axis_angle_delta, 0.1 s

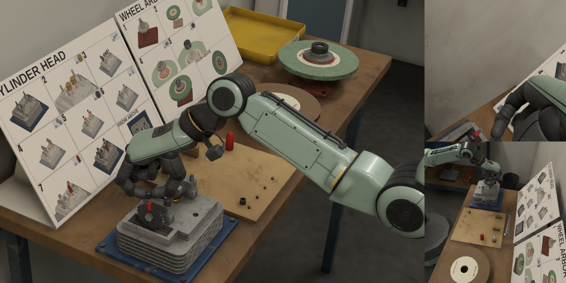R 643 245 110, 5 5 -100, 76 65 7, 0, tips 19 41 129, 26 68 131, 8 54 76, -13 51 67. Camera -162 904 918, 59 -60 -55, -69 -72 5

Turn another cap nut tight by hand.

position: 0.5 -0.5 -0.1; rotation: -0.08 0.14 -0.99 1.0; gripper: 0.0; thumb: 0.8 2.1 -1.2; index: 0.2 -1.8 -1.2; middle: 0.0 0.0 0.0; ring: 0.0 0.0 0.0
